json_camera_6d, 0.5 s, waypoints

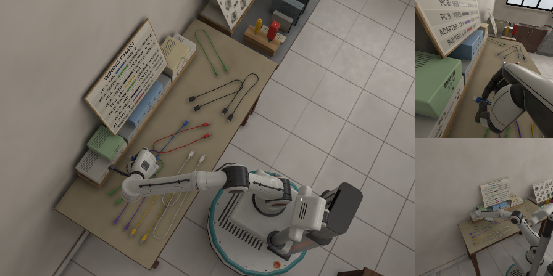R -333 99 1970, -40 3 92, 62 -73 29, 1, tips 25 49 155, 26 79 157, 9 64 88, -14 61 79, -31 59 72. Base. Camera 1973, 6 -33 -94
{"arm": {"position": [-0.333, 0.099, 1.970], "rotation": [-0.679, -0.680, -0.277, 0.616, -0.733, 0.290], "gripper": 0.001, "thumb": [0.025, 0.049, 0.155], "index": [0.026, 0.079, 0.157], "middle": [0.009, 0.064, 0.088], "ring": [-0.014, 0.061, 0.079], "little": [-0.031, 0.059, 0.072]}, "base": [0.000, 0.000, 0.000]}

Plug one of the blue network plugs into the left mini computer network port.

{"arm": {"position": [-0.358, 0.089, 1.968], "rotation": [-0.712, -0.619, -0.332, 0.540, -0.785, 0.304], "gripper": 0.000, "thumb": [0.026, 0.056, 0.152], "index": [0.027, 0.073, 0.153], "middle": [0.009, 0.064, 0.088], "ring": [-0.015, 0.061, 0.079], "little": [-0.031, 0.059, 0.072]}, "base": [0.000, 0.000, 0.000]}
